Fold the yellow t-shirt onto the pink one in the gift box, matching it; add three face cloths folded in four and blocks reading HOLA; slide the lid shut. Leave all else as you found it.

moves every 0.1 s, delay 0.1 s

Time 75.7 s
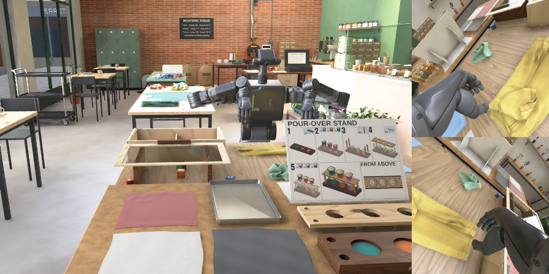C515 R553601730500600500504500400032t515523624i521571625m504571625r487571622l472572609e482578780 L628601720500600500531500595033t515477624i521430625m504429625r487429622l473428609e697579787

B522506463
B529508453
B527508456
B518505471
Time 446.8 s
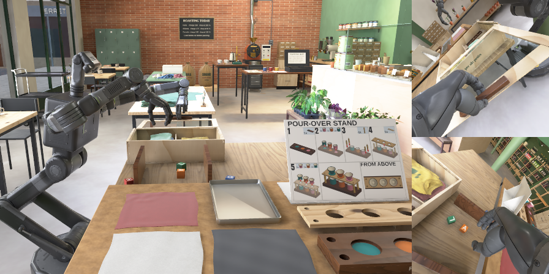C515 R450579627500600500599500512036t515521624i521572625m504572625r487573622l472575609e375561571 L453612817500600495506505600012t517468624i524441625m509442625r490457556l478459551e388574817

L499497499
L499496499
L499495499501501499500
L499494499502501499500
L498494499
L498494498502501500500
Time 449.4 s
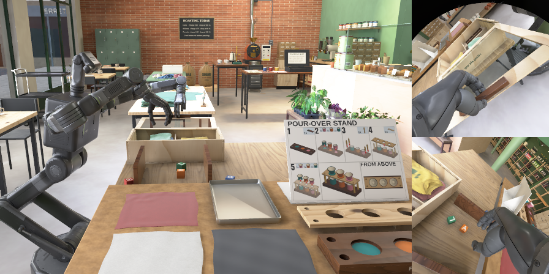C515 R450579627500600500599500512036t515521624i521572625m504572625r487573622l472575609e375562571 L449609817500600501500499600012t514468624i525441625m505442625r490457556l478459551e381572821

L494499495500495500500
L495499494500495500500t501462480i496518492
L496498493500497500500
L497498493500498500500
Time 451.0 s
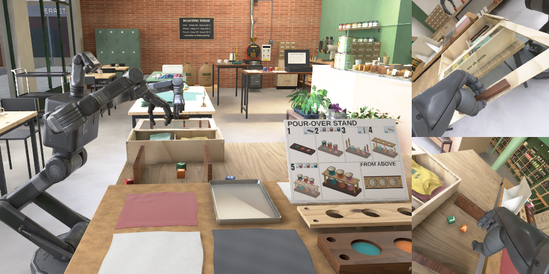C515 R450579627500600500599500512036t515521624i521572625m504572625r487573622l472575609e375562571 L448610808499600500491500600012t512468624i523442625m505442625r490457556l478459551e376574824

hold
L499498497t505461480i497518492
hold
hold
hold
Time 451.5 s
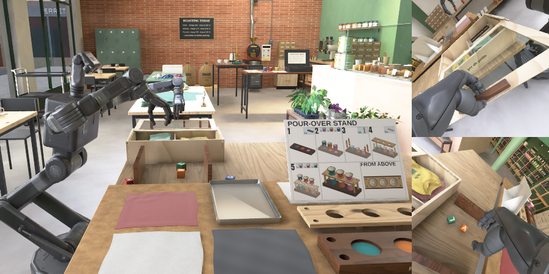C515 R450579627500600500599500512036t515521624i521572625m504572625r487573622l472575609e375562571 L449610806499600500491500600012t513468624i524442625m505442625r490457556l478459551e376574824

L498497498
L496498496501499499500
L495498494
L496498494500499499500
L496497493
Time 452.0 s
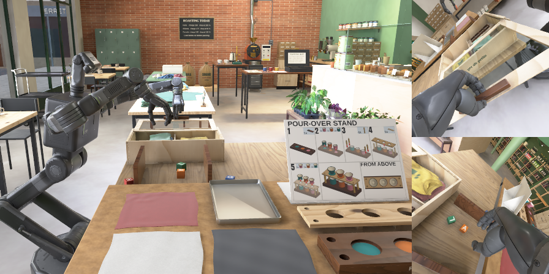C515 R450579627500600500599500512036t515521624i521572625m504572625r487573622l472575609e375562571 L448610805500600501490499600012t513468624i524442625m505442625r490457556l478459551e374575824

L497498493500499500500
L497498492
L498498492t506461480
L498498492
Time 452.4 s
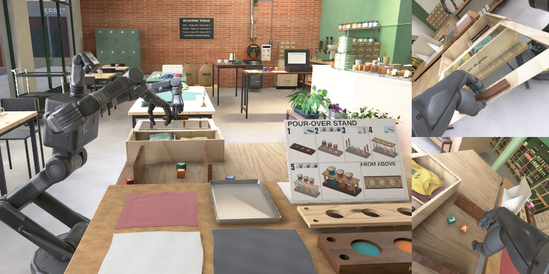C515 R450579627500600500599500512036t515521624i521572625m504572625r487573622l472575609e375562571 L447610802500600501489499599012t513468624i524442625m505442625r490457556l478459551e373575825

L499498493
L499498493500500499500
L499498492
L499498492
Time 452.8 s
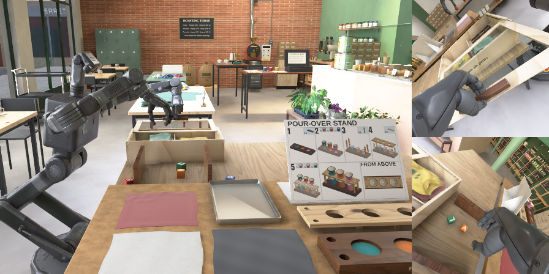C515 R450579627500600500599500512036t515521624i521572625m504572625r487573622l472575609e375562571 L447610800501600500489500599012t513468624i524442625m505442625r490457556l478459551e373575825

L499498492
L499498492
L499498492500500500500
L499498493
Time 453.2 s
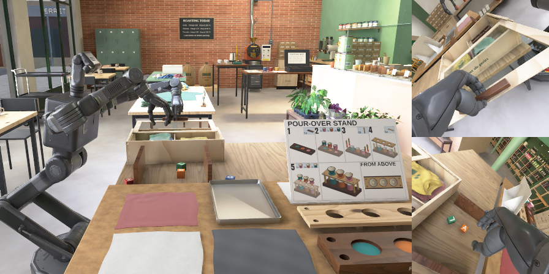C515 R450579627500600500599500512036t515521624i521572625m504572625r487573622l472575609e375562571 L447610797500600500489500599012t513468624i524442625m505442625r490457556l478459551e373575825

L499498493
L500498492
L500498492t507460480e501496499
L499498492
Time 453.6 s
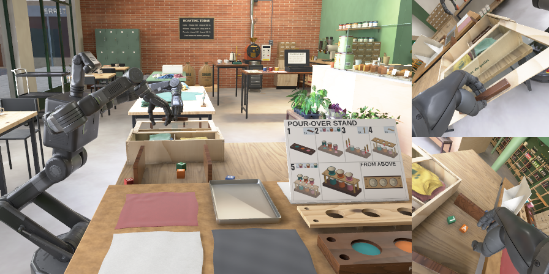C515 R450579627500600500599500512036t515521624i521572625m504572625r487573622l472575609e375561571 L447610795500600500489500599012t513468624i524442625m505442625r490457556l478459551e373575825

L499498493
L499499493
L500498493
L500498492
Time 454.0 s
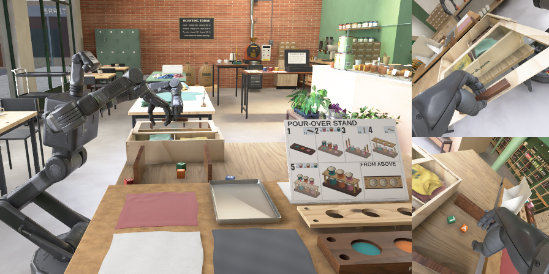C515 R450579627500600500599500512036t515521624i521572625m504572625r487573622l472575609e375561571 L447610793500600500489500599012t514468624i524442625m505442625r490457556l478459551e373574825

L499498492
L499498493
L499498493
L500498493
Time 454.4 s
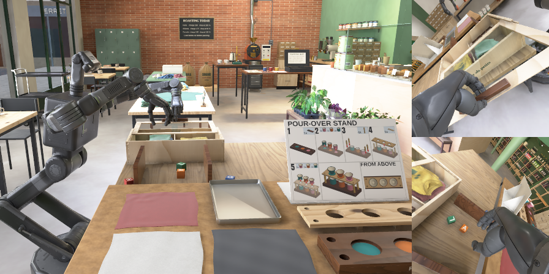C515 R450579627500600500599500512036t515521624i521572625m504572625r487573622l472575609e375561571 L448610790500600500489500599012t514468624i524442625m505442625r490457556l478459551e374574825

L500498492
L500498492
L500498492
L500499493
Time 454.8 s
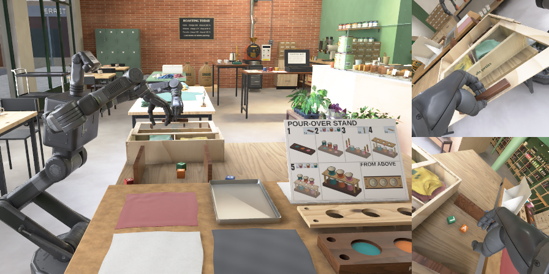C515 R450579627500600500599500512036t515521624i521572625m504572625r487573622l472575609e375561571 L448610788500600500489500599012t514468624i524442625m505442625r490457556l478459551e374574824

L499499493
L499498492
L500498492t507460479i496519491
L500498492
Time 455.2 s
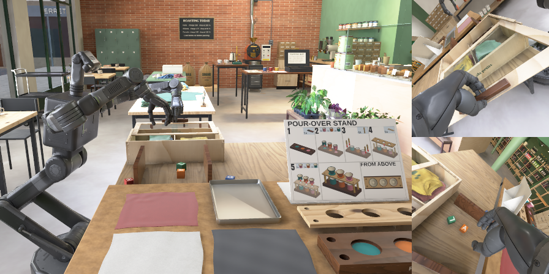C515 R450579627500600500599500512036t515521624i521572625m504572625r487573622l472575609e375561571 L448610785500600500489500599012t514468624i523442625m505442625r490457556l478459551e375574824

L500499492
L500498492
L500498493
L500498493
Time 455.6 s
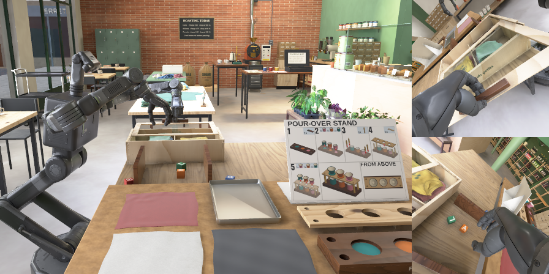C515 R450579627500600500599500512036t515521624i521572625m504572625r487573622l472575609e375561571 L449610783500600500489500599012t513468624i522442625m505442625r490457556l478459551e376574824

L500499494
hold
hold
hold
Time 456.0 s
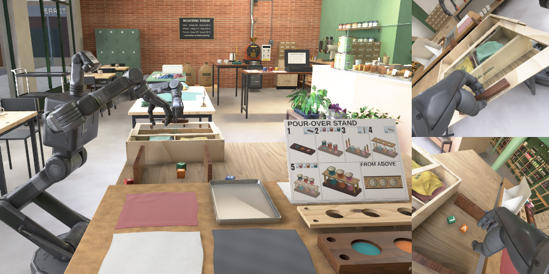C515 R450579627500600500599500512036t515521624i521572625m504572625r487573622l472575609e375561571 L449610781500600500489500599012t513468624i522442625m505442625r490457556l478459551e376574823

Lt506465484i499517493m500517491
Lt503485496i500507498m500507497
Lt500501500i499500500m499500500
Lt499501500i499499500m498499500
Lt499501500i499498500m499498500
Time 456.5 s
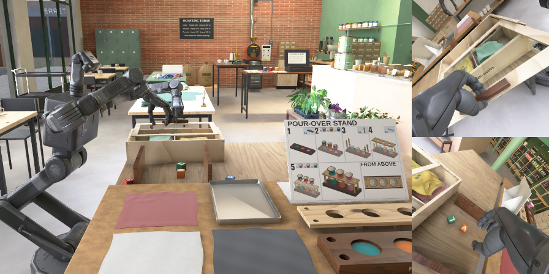C515 R450579627500600500599500512036t515521624i521572625m504572625r487573622l472575609e375561571 L449610781500600500489500599016t514471624i522440625m505441625r490457556l478459551e376574823

Lt500501500i500498500m500498500
Lt500504499i499495500m500495500
Lt501509499i500489500m500490500r500501502l501502503
Lt501507500i501491500m501491500r500502506l501502505
Lt501504500i502494500r500502504l500501504
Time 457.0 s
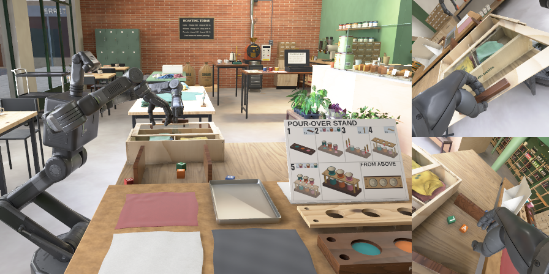C515 R450579627500600500599500512036t515521624i521572625m504572625r487573622l472575609e375561571 L449610781500600500489500599029t514477624i521433625m505433625r490457557l478460552e376574823

Lr500502506l500501503
Lt501499500m500499500r500501505l500500502
hold
Ll501500502
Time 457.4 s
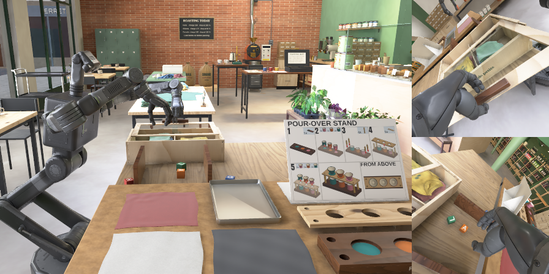C515 R450579627500600500599500512036t515521624i521572625m504572625r487573622l472575609e375561571 L449610781500600500489500599034t515478624i523429625m506429625r490460564l478461556e376574823

Lr500500501
Lr500500501l500500502
Ll500500502
hold
Ri500501500
Rt500494502i499508502m500493497r500497499
Rt500483502i498519502m501479482r501482489l502489498
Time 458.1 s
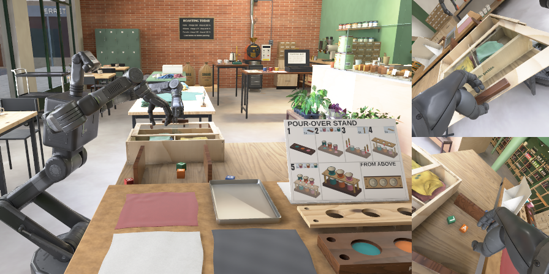C515 R450579627500600500599500512040t515518625i520577627m504569623r487571621l473575609e375561571 L449610781500600500489500599034t515478624i523429625m506429625r490460566l479461560e376574823

Rt500473500i495527499m502471462r502468469l505472486
Rt500473497i495525496m501480460r503471452l507464464
Rm501492469r502485459l504476456
Rm501499487r501497478l501491469
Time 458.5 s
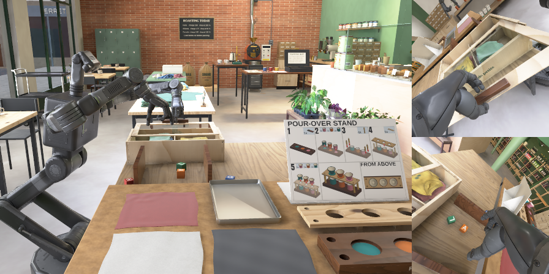C515 R450579627500600500599500512068t515491624i515604624m506544582r490539576l479538576e375561571 L449610781500600500489500599034t515478624i523429625m506429625r490460566l479461560e376574823

Rm501499494l500500487
Rm500500497r500501496l501500495
Rl500501496
Rl500501497
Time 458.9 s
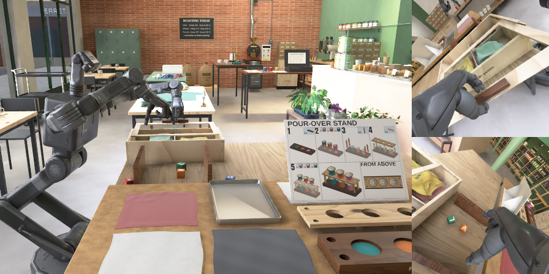C515 R450579627500600500599500512072t515488623i515606623m506544575r490540567l479539560e375561571 L449610781500600500489500599034t515478624i523429625m506429625r490460566l479461560e376574823

hold
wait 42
R496500497500503500500t500508502i500491502 L499495499t500503500i500496500m500496500
R493502493501506501500t500514502i500485502 L499490499t500508500i500492500m500492500
R489503489502510502500t500517501i500483501 L499484499
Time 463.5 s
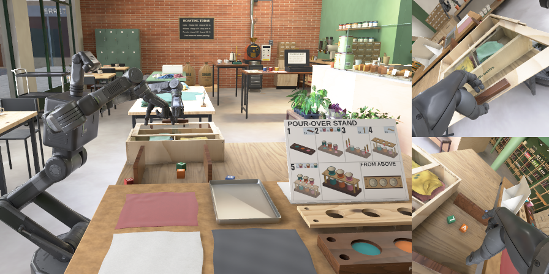C515 R449579626499600500600501508061t515494624i515598625m506544575r490540567l479539560e374561571 L449608781501600500489500599040t515481624i523426625m506425625r490460566l479461560e376574823

R487505487502513502500t500512500i500487500 L499481499500501500500
R485506485502515502500t500510500i500488500 L500479498
R484508483503516502500i500494500 L500480498500502501500
R483508482503517502500t500507500i500495500 L500483498
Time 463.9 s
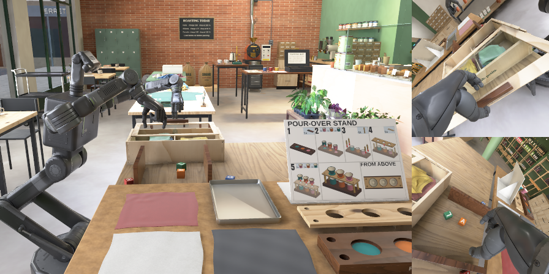C515 R443582620497600505599504486038t515509625i515581625m506544575r490540567l479539560e369562568 L449600781500600500491500600050t515486624i523421625m506421625r490460566l479461560e378572822

R483509482503517502500t500504500 L500486497500502500500e505492497
R482509483503517503500t500503500i500498500 L501488496
R481509482504517502500i500497500 L501489494500502500500
R481509482504517502500t501511499i501487499m500500497r500501498l500500498 L502491491500502500500
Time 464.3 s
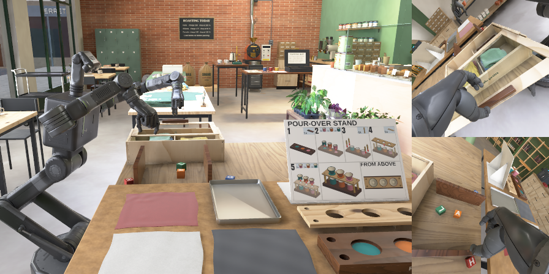C515 R437586614496599510594507467034t515513625i515579625m506544575r490540567l479539560e364565565 L450597780500600500493500600050t515486624i523421625m506421625r490460566l479461560e380569821

R480510481504517501500t500501500i500498500m500500499r500500499l500500499 L502492489500503500500
R481510482504517501500i500503500 L503492487500503500500
R481511482504517501500r500500501l500500501 L503492486500503500500
R482512483504517501500t500498500m500500501 L503493485500503500500
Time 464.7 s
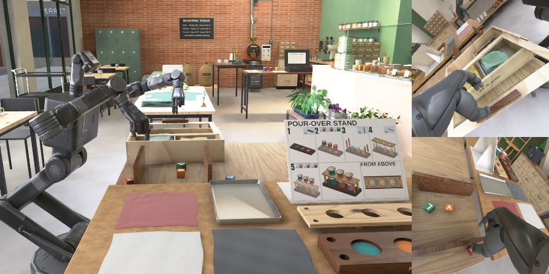C515 R429591606498599517582511444032t515514625i515579625m506544574r490540566l478539559e356568561 L451593774500600500497500600050t515486624i523421625m506421625r490460566l479461560e384568819

R482514484504517501500 L503495484500503500500
R484516485504517500500 L504496483500503500500
R485518486504517500500 L504496481500504500500
R486521488503517499500 L505496478500505500500
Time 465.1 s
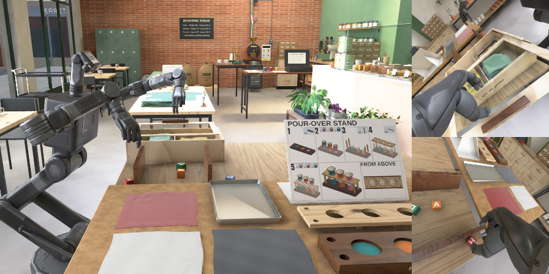C515 R423598601503597522567515427032t515514624i515579625m506544574r490540566l478539560e349571559 L453592767500600500502500600050t515486624i523421625m506421625r490460566l479461560e388567815

R487524489503517499500 L506496476500505500500
R489525491503516499500 L506497475500505499500e515493487
R490523492503514499500 L505497477500505499500
R492518495501511499500 L503497481500504500500
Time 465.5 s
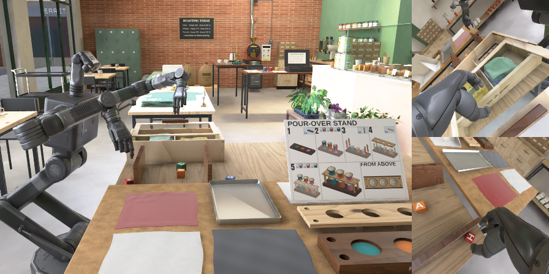C515 R419607597509596525550517415032t515514624i515579625m506544574r490540566l478539560e343575557 L456591758500600500509500600050t515486624i523421625m506421625r490460566l479461560e394565811

R495512496501507500500 L502498487
R497506498500504500500 L501499493500501500500
hold
hold
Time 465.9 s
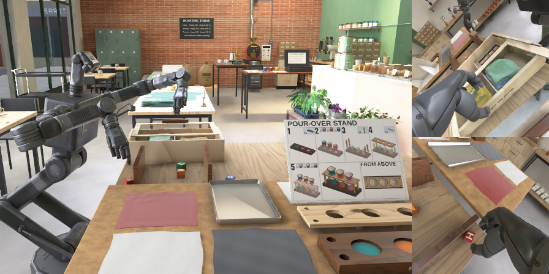C515 R419610597511596525546517413032t515514624i515579625m506544574r490540566l478539560e342576557 L457591755500600500510500599050t515486624i523421625m506421625r490460566l479461560e396564809

hold
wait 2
L500500501
hold
hold
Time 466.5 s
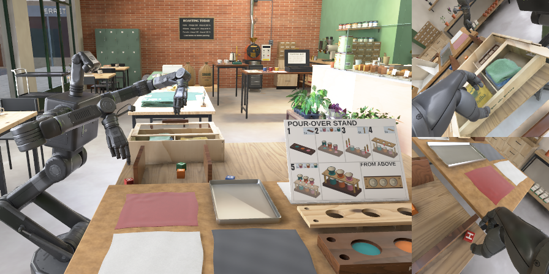C515 R419610597511596525546517413032t515514624i515579625m506544574r490540566l478539560e342576557 L457591756500600500510500599050t515486624i523421625m506421625r490460566l479461560e396564809

L499499501
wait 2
R499503501t500503500i500498500
R499507501500499500500t501510499i501491500m500500498r500500498l501500499
R499513501t500504500i500497500m501500500r499500500l501500500
R500516501499499499500t500499500i500501500r499500500
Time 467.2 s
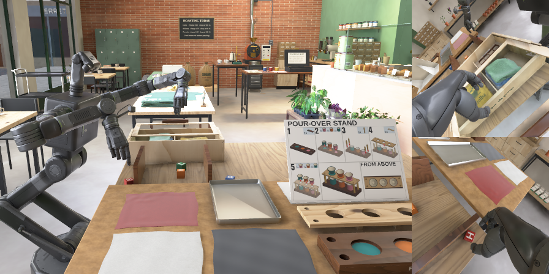C515 R419612597510596525547517413024t515519624i516574625m506544573r490540565l479539559e342576557 L457591756500600500510500599050t515486624i523421625m506421625r490460566l479461560e396564809

R500519501499499499500i499504500m500500501r500500501
R500520501
R500521501500499500500
R500521501
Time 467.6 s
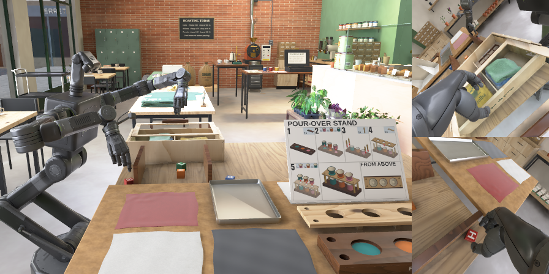C515 R419620597511597524548516414029t515516624i515577625m506543574r490540566l479539560e341578557 L457591756500600500510500599050t515486624i523421625m506421625r490460566l479461560e396564809

R500521501
R500520501
R500519501500500499500
R500516500
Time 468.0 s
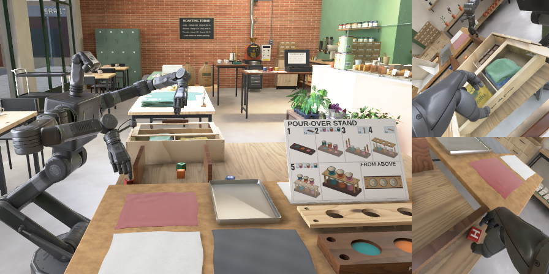C515 R419629597511597524548516414029t515516624i515577625m506543574r490540566l479539560e341580557 L457591756500600500510500599050t515486624i523421625m506421625r490460566l479461560e396564809

R500512500
R500508500
R500504501
hold
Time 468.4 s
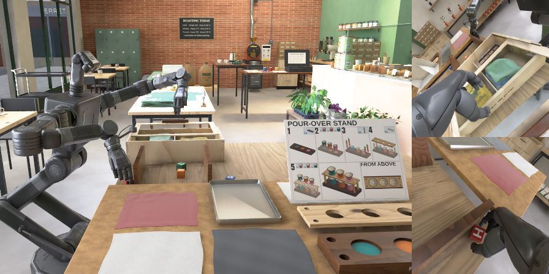C515 R420633597511596524549516414029t515516624i515577625m506543574r490540566l479539560e341581557 L457591756500600500510500599050t515486624i523421625m506421625r490460566l479461560e396564809

hold
hold
Rt500506500i500495500
hold
Rt500506500
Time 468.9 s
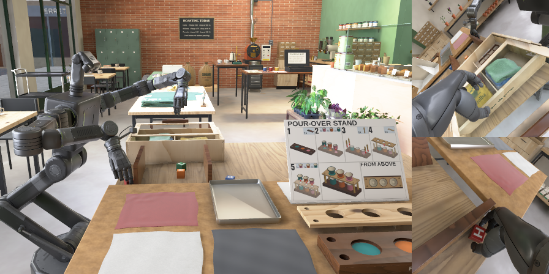C515 R420634597511596524549516414024t515520624i515574625m506543574r490540566l479539560e341581557 L457591756500600500510500599050t515486624i523421625m506421625r490460566l479461560e396564809

Rt500505500i500496500
Rt500504500i500496500
Rt500504500i500496500
Rt500504499i500496499
Rt501512497i502488497m500500498r500500497l500500498
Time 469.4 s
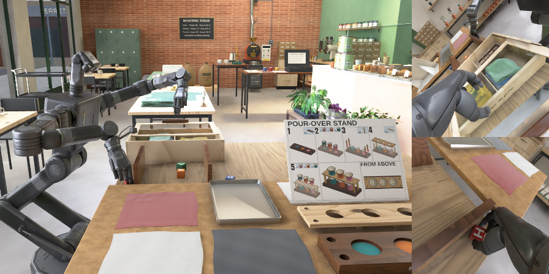C515 R420634597511596524549516414018t515524625i515571625m506543574r490540566l479539560e341581557 L457591756500600500510500599050t515486624i523421625m506421625r490460566l479461560e396564809

R499499500t502520494i503480494m500500497l500500497
Rt502522494i503478494m500500497r500500497l501500497
Ri502478494m500500497r500500497l501501497
Rm500500497r500500497
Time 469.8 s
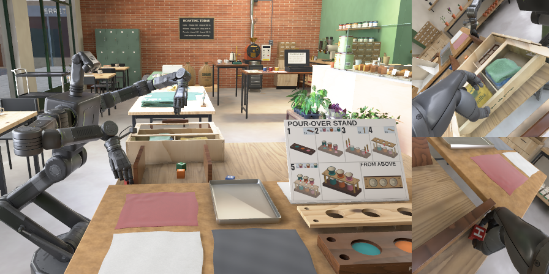C515 R420634597511596524549516414016t515525624i515570625m506544570r490540562l479540556e341581557 L457591756500600500510500599050t515486624i523421625m506421625r490460566l479461560e396564809

Rt502521494m500500497l500500498
Rm500500497r500500497l500500498
hold
Rm500500497r500501497l500501498
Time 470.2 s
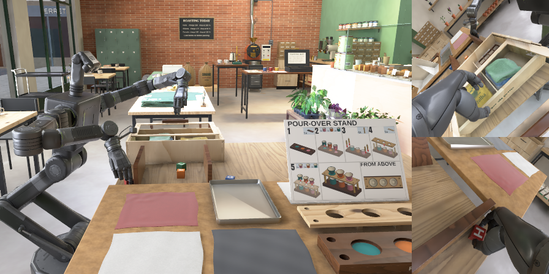C515 R420634597511596524549516414016t516525624i514570625m506544567r490540559l479540554e341581557 L457591756500600500510500599050t515486624i523421625m506421625r490460566l479461560e396564809

hold
R499498500m500500497l500501498
R498493500t501522494m500501498r499501498
R497486500
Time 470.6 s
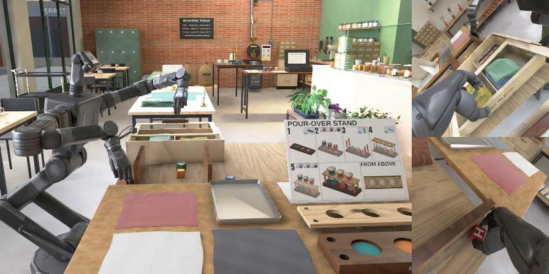C515 R420633597511596524549516414016t516525624i514570625m506544564r490541557l478541552e341580557 L457591756500600500510500599050t515486624i523421625m506421625r490460566l479461560e396564809

R497477500499500500500e499493499
R496470500m500501499r500502499l500501499e500491500
R497463501500501500500
R497460501500502501500
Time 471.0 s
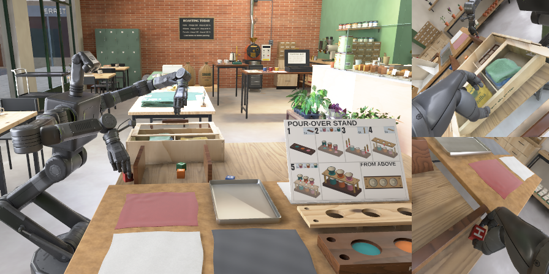C515 R418620597511597523548515413017t515526624i514570625m506545563r490543556l478542551e340578557 L457591756500600500510500599050t515486624i523421625m506421625r490460566l479461560e396564809

R498458502500503500500
R498460504500504500500
R498466505500506500500
R499475506500507500500
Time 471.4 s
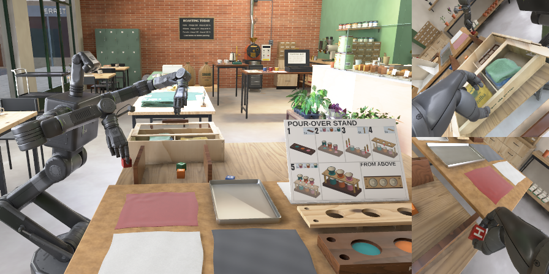C515 R418607598512597523543515411017t515526624i514570625m506545563r490543556l478542550e344574558 L457591756500600500510500599050t515486624i523421625m506421625r490460566l479461560e396564809

R500483509500508500500
R500487512500510500500
R501489516500513501500
R502491520500515500500e532484510
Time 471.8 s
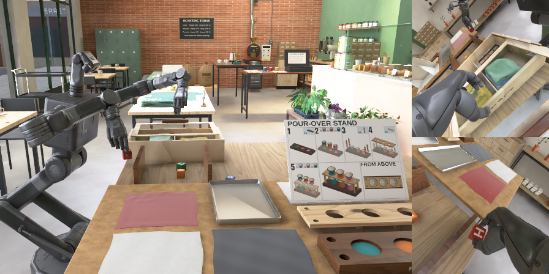C515 R418602602515597521530515406017t515526624i514570625m506545563r490543556l478542550e353571560 L457591756500600500510500599050t515486624i523421625m506421625r490460566l479461560e396564809

R504493525500517500500e536480515
R504494528500519500500e535471519 Le500498500
R504495528500519500500e533469521
R504496525500518500500e528471521
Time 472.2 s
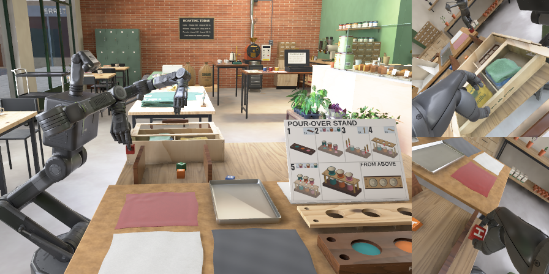C515 R421600614520597515504515401017t515526624i514570625m506545563r490543556l478542550e366561566 L457592756500600501510499599050t515486624i523421625m506421625r490460566l479461560e396564809

R503497520500514500500e522477519
R501499514500511500500e516484515
R500499507500506500500t500521493i504478493
hold
